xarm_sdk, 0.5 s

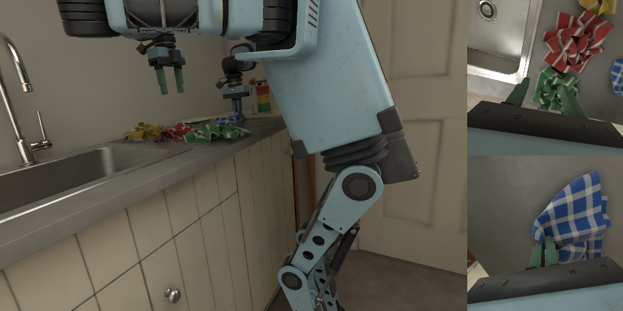R 370 -164 951, -1 1 -100, 100 -8 -1, 4. L 405 175 1083, 1 0 -100, -2 -100 0, 60. Base. Camera -163 772 1064, 51 -82 -26, -86 -50 -12
right.set_servo_cartesian([369.5, -163.9, 951.3, -179.7, -0.3, 85.4])
right.set_gripper_position(33)
left.set_servo_cartesian([405.1, 175.3, 1082.7, -179.9, -0.5, -1.2])
left.set_gripper_position(466)
base.move(0.0, 0.0, 0.0)

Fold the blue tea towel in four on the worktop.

right.set_servo_cartesian([338.6, -160.4, 934.6, -179.6, -0.4, 85.4])
right.set_gripper_position(49)
base.move(0.1, 0.0, 0.0)
